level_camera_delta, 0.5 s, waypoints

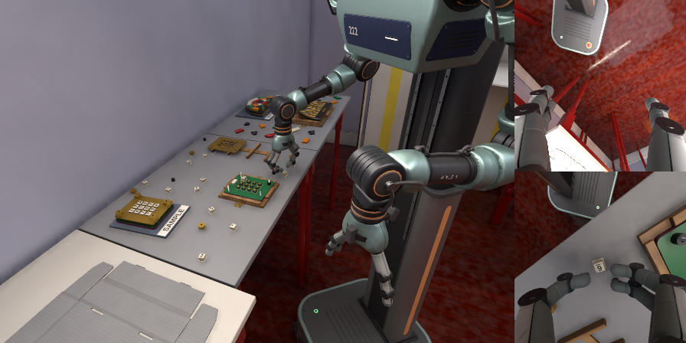R 64 595 970, 0 100 0, -84 0 -55, 24, tips 0 -21 130, 12 21 130, -12 21 131. L 174 506 418, 0 100 0, 48 0 -88, 126, tips 0 75 145, 12 -74 147, -12 -74 147. Base. Camera 621, -3 53 85, 100 6 0

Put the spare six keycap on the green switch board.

R500516500500500500487t500505500i500491500m500491500 L500500500 B500500500
